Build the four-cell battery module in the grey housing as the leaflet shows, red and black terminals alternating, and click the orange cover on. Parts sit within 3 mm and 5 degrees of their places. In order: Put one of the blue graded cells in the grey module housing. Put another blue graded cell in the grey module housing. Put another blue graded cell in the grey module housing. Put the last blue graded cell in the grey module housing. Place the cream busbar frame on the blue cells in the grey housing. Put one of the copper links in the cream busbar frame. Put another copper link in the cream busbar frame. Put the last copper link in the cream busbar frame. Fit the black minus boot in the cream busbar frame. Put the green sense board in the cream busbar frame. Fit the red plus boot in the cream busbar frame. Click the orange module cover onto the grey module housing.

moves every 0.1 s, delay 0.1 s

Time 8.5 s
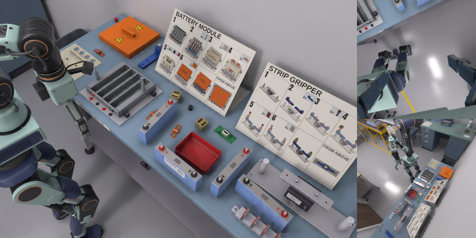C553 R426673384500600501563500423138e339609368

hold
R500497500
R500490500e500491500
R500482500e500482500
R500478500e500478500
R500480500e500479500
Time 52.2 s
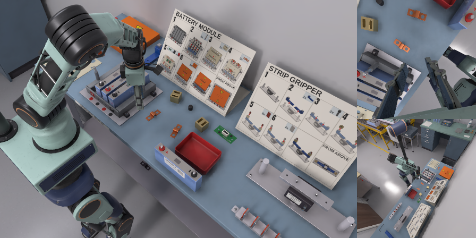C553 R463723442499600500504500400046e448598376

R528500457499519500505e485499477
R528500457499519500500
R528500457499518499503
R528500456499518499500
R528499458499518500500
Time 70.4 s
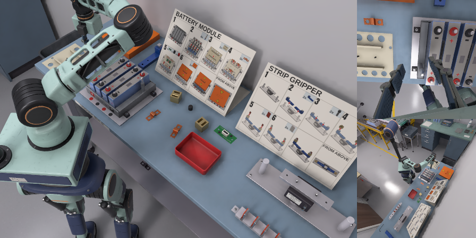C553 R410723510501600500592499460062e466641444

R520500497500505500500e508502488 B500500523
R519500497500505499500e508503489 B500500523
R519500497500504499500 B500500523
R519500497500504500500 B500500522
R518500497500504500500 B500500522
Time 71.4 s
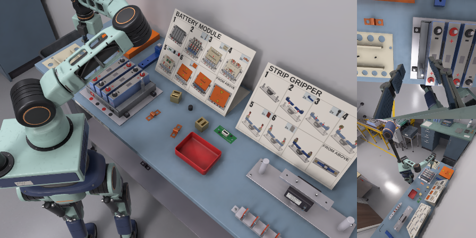C553 R410723510500600500592500460062e466641443

R516500498500504499500e506502492 B500500518
R515500498500504499500 B500500517
R514500498500504500500 B500500517
R514500498500503500500 B500500517
R513500498500503500500 B500500516
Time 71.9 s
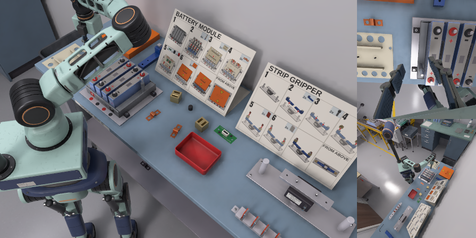C553 R410723510501600500592499460062e465641443

R512500498500503500500 B500500515
R512500498500503500500 B500500514
R512500498500503500500 B500500513
R510500499 B500500512
R509500499500502500500 B500500512
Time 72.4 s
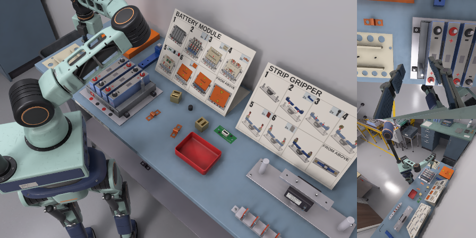C553 R410723510501600500592500460062e465640442

R509500499500503500500 B500500511
R509500499 B500500510
R508500499500502500500 B500500509
R507500499 B500500508
R506500499500501500500e503503497 B500500507
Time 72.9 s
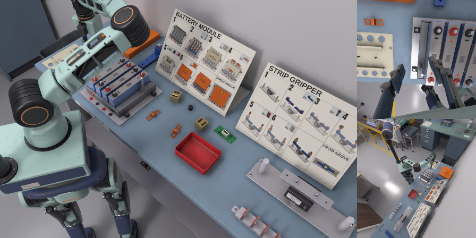C553 R410723510500600500592500460062e465640442

R506500499500501500500e503503497 B500500507
R505500499e502501498 B500500506
R504500499500501499500e501500499 B500500505
R503501499e500499499 B500500504
R502501500500501500500e500500499 B500500503
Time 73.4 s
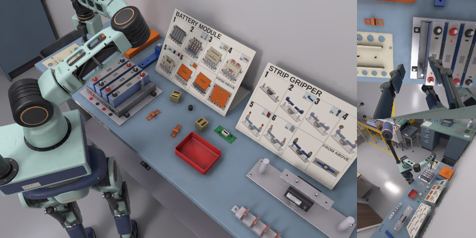C553 R410723510501600500592499461062e465641442

R502500500
hold
hold
hold
R496500503500497500540e496497504
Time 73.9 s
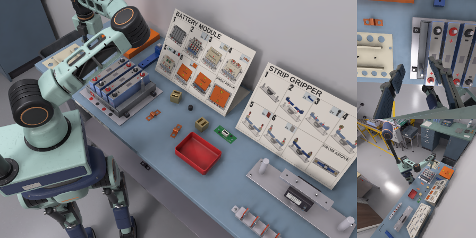C553 R411723510501600500592499460062e465641442

R491500506500493500540e492494508
R486500509500489500540e488491512
R481500512500485500540e487496516
R480500514500483500531
R479500515500483500500
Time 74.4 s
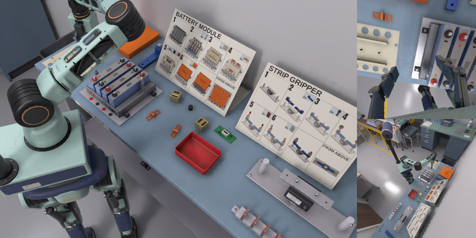C553 R405723514501600500597499475101e460638447

R478500514500483500500
R478500514500482500500e484500517
R478500515500482500500e481495516
R478499515500483500500e482498516
R478500514500483500500
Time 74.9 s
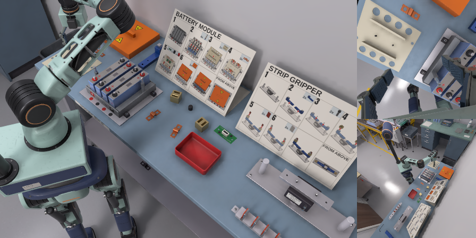C553 R393723522501600500600499509118e451639458

R478500514500482501500
R478500514500482501500
R478500514501483500500e481500514
R478500515501483500500e477494513
R478501515500483500500
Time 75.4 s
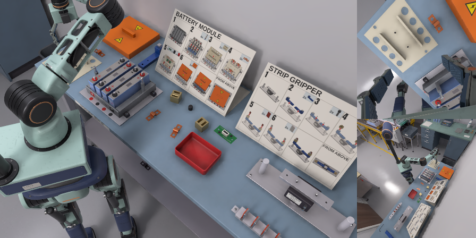C553 R381723529500600500591500541118e441642467

R479505515500483500500
R479511514500483500500
R480521513501484500500e479507513
R482532511501486500500e480508512
R489536507501491500500e485507509
